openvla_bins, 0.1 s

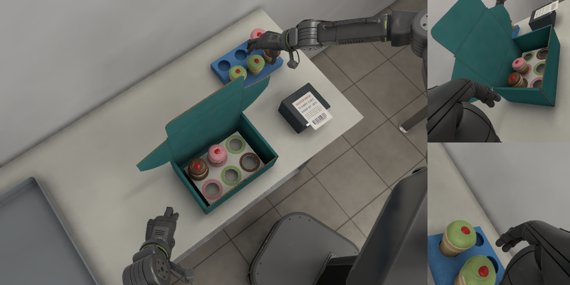R 153 -277 1166, -13 29 95, -89 -45 1, 69, tips 12 -1 105, 19 80 106, 6 80 105, -8 34 56, -18 33 50. L -104 221 877, 0 33 94, -10 94 -33, 79, tips 13 7 104, 20 -85 106, 5 -85 106, -8 -34 56, -18 -32 50. Base. Camera 1139, 1 -33 -94

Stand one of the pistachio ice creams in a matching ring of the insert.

128 128 129 128 128 128 219 128 128 128 128 128 128 128 128 128 128 128 128 128 128 128 128 128 128 128 128 128 250 128 128 128 128 128 128 128 128 128 128 128 128 128 128 128 128 128 128
